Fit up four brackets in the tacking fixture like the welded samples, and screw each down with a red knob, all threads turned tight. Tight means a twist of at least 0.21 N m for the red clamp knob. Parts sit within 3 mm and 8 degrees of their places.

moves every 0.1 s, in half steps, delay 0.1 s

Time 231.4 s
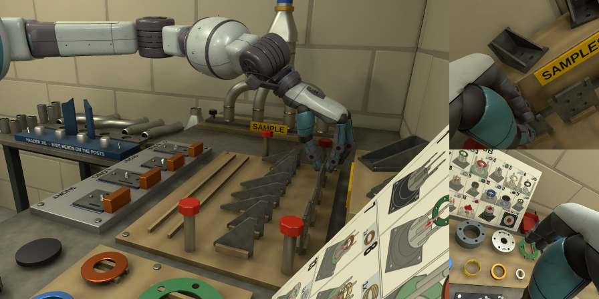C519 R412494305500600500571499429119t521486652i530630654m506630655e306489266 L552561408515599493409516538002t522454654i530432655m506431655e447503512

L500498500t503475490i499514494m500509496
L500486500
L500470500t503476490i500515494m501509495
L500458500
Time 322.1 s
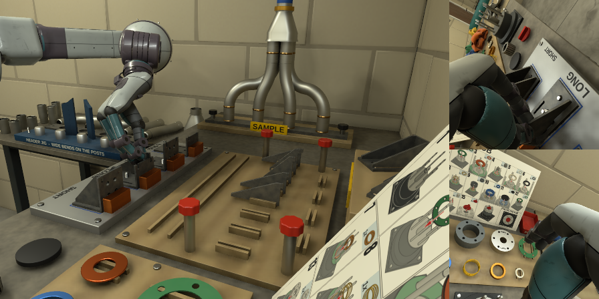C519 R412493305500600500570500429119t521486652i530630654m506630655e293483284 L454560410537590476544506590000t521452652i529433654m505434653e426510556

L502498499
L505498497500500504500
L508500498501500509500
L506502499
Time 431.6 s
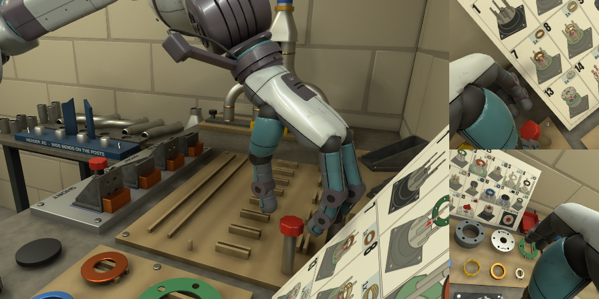C519 R413494305500600500570500429119t521486652i530630654m506630655e293483284 L520549338500600500416500555044t521474653i534410655m509410654e449465454

hold
hold
L500514500t500498500i500502500m500501500
L498524501t500495500i500505500m500504500e508518505
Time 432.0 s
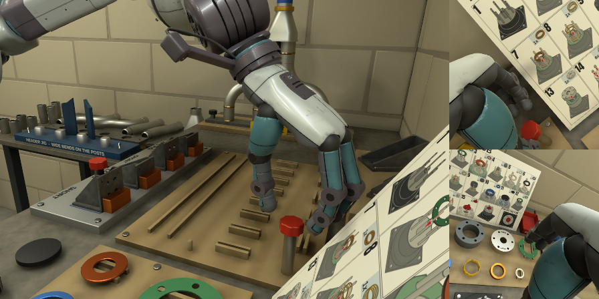C519 R412494305500600500570500429119t521486652i530630654m506630655e293483284 L520549338501600500417500555044t521474653i534410655m509410654e449465454

L499528503t500494500i500506500m500505500e511526507
L501522502t500495500i500506500m500505500e511526507
Lt500495500i500506500m500505500
Lt500495500i500506500m500505500
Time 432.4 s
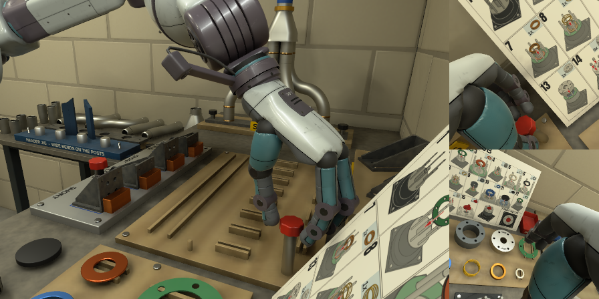C519 R412494305500600500570500429119t521486652i530630654m506630655e293483284 L520554339500600501417500555032t522468653i534417655m509416654e451469455

L499498498t500496500i500506500m500505500
Lt500495500i500506500m500505500
Lt500500499i500501500m500505500
Lt500495499i499503499m500501500
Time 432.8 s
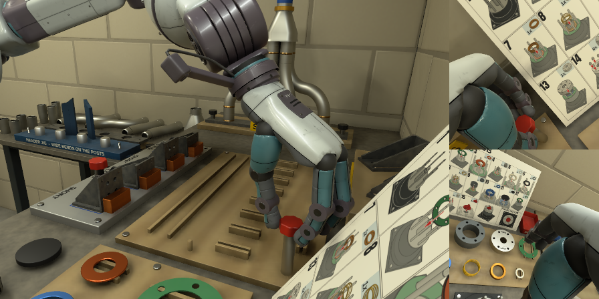C519 R412494305500600500570500429119t521486652i530630654m506630655e293483284 L519554339501600500417500555023t522465654i534422655m509421655e451470455

Lt501485496i499507498m500505498
Lt502476493i498511496m499508496
hold
L500498500t502478493i498512496m499510496
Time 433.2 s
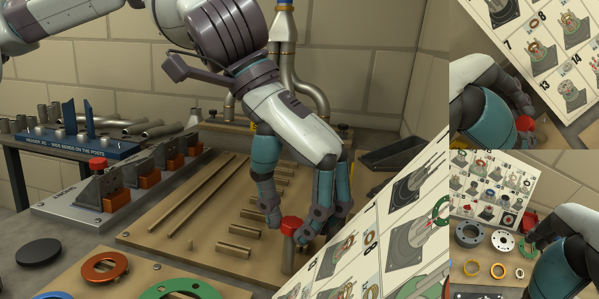C519 R412494305500600500570500429119t521486652i530630654m506630655e293483284 L519554339501600500417500555020t522463653i534423655m509422654e451470455

L500484500e502504508
L500468500t502478493i498513496e507512515
L500456500t502477493m500510496
L501456502
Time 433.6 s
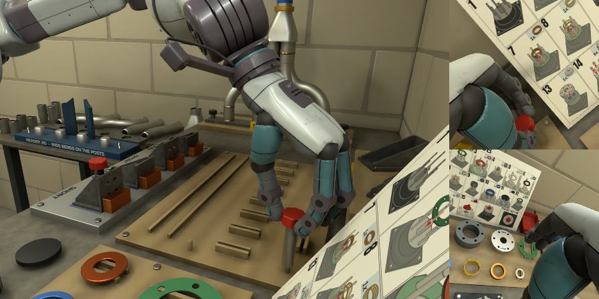C519 R412494305500600500570500429119t521486652i530630654m506630655e293483284 L519550338501600500417500555019t521462653i534423655m508422654e452471456

L500468500t502476492i498513496m500511495
hold
hold
hold
